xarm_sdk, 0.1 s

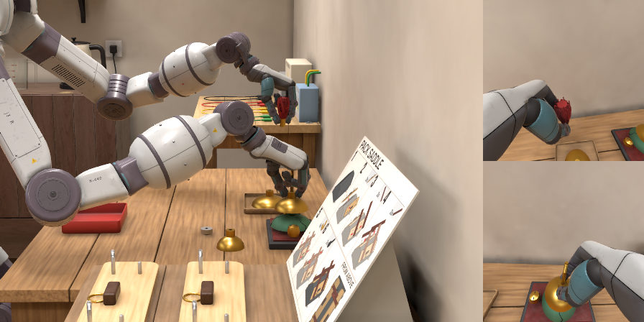R 828 -194 121, 17 37 -91, 91 -41 0, 4, tips 21 41 153, 24 76 155, 9 54 86. L 856 113 254, 5 -40 -91, -100 -9 -1, 0, tips 22 -45 153, 24 -74 154, 9 -56 78. Base. Camera 492 -1942 590, 12 97 -22, 99 -12 0
right.set_servo_cartesian([828.1, -193.8, 121.1, 179.9, -24.2, 65.6])
right.set_gripper_position(27)
right.move_thumb(20.7, 40.7, 152.8)
right.move_index(23.6, 75.9, 154.6)
right.move_middle(8.9, 53.9, 86.4)
left.set_servo_cartesian([856.3, 112.5, 254.3, -179.3, -23.9, -85.3])
left.set_gripper_position(0)
left.move_thumb(21.7, -44.8, 152.5)
left.move_index(23.9, -74.2, 154.1)
left.move_middle(8.7, -56.0, 78.5)
base.move(0.0, 0.0, 0.0)

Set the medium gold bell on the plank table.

right.set_servo_cartesian([828.0, -194.2, 121.4, 179.9, -24.2, 65.6])
right.set_gripper_position(0)
right.move_thumb(22.8, 54.2, 148.9)
right.move_index(25.4, 63.2, 150.5)
right.move_middle(8.8, 53.8, 83.6)
left.set_servo_cartesian([856.4, 112.6, 254.5, -179.3, -23.9, -85.3])
left.move_thumb(25.1, -64.9, 145.5)
left.move_index(27.0, -54.8, 147.0)
left.move_middle(8.7, -56.1, 78.5)
